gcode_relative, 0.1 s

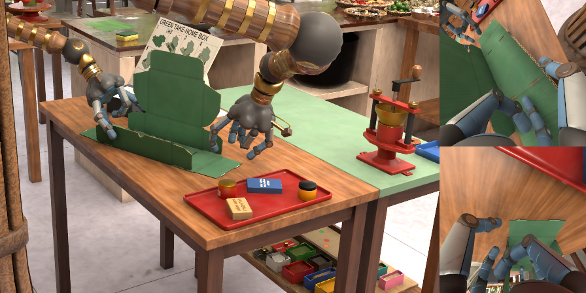R 657 -113 37, -6 37 -93, -80 53 26, 85, tips 0 -45 179, -26 0 113, 0 60 179, -60 0 179. L 548 216 51, 15 -72 -68, -98 -19 -2, 148, tips 0 86 183, -26 0 114, 2 -81 182, -43 1 177. Base. Camera -630 -1226 724, 69 63 -37, 69 -73 4

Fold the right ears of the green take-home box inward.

T1 G91 G1 X-3.8 Y11.8 Z-0.6 A0.0 B0.0 C0.0 S85.8
T2 G91 G1 X0.0 Y0.0 Z0.0 A0.0 B0.0 C0.0 S133.0
